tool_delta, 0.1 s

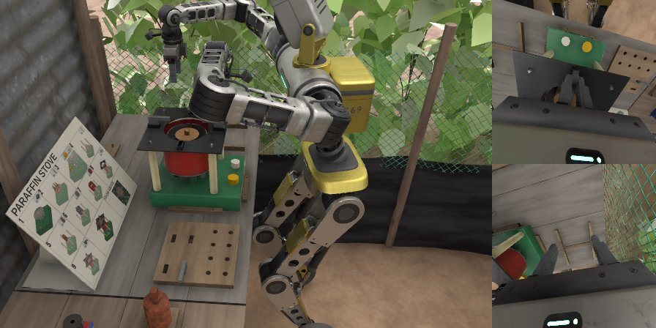R -244 711 1459, 0 100 0, 8 0 100, 64. L -77 699 1136, 0 100 0, -6 0 -100, 9. Base. Camera 947, 0 60 80, 100 0 0

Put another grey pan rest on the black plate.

R500500500 L500500500500500500497
